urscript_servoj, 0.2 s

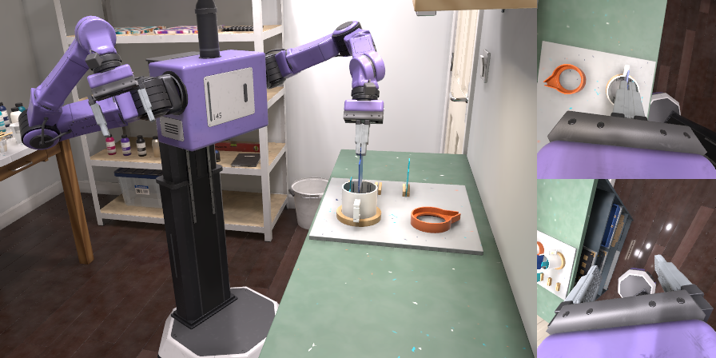R joints 114 127 121 142 -14 -137 -77, 241 -421 314, 43 -3 -90, -50 -84 -21, 94. L joints 115 26 67 86 103 61 -29, 584 6 199, 22 -43 -88, -90 -45 0, 2. Torso joints 753. Base. Camera 1182 -971 584, -64 68 -37, 74 67 -4
servoj([1.9851, 2.2241, 2.1203, 2.4794, -0.2503, -2.3977, -1.3382]) # right
rq_move(0) # right
servoj([2.0105, 0.4494, 1.1668, 1.5040, 1.7931, 1.0733, -0.4990]) # left
rq_move(250) # left
set_torso([0.753])
set_base([0.000, 0.000, 0.0000])

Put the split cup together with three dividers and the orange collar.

servoj([2.0020, 0.4463, 1.1636, 1.5059, 1.7886, 1.0614, -0.4907]) # left
rq_move(255) # left
set_base([0.000, 0.000, 0.0001])
